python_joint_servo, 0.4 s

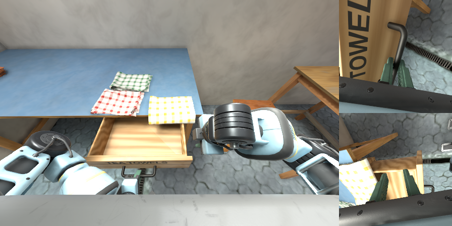R joints 82 31 -58 138 -127 114 173, 392 -109 858, 30 9 -95, -95 0 -30, 34. L joints 90 26 -132 139 -7 -110 35, 300 133 697, 72 0 -70, -70 -1 -72, 12. Torso joints 357. Base. Head 0 52. Camera 207 0 1251, 62 0 -78, 0 -100 0
right.servo_j([1.424, 0.536, -1.010, 2.405, -2.210, 1.990, 3.021])
right.gripper.move(0.034)
left.servo_j([1.565, 0.450, -2.302, 2.419, -0.125, -1.925, 0.615])
left.gripper.move(0.012)
torso.move(0.357)
base.move(0.000, 0.000, 0.000)
head.move(-0.001, 0.902)

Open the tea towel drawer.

right.servo_j([1.424, 0.534, -1.010, 2.407, -2.210, 1.992, 3.024])
left.servo_j([1.559, 0.447, -2.310, 2.431, -0.122, -1.935, 0.611])
left.gripper.move(0.000)
base.move(-0.024, 0.000, 0.002)
head.move(-0.003, 0.900)
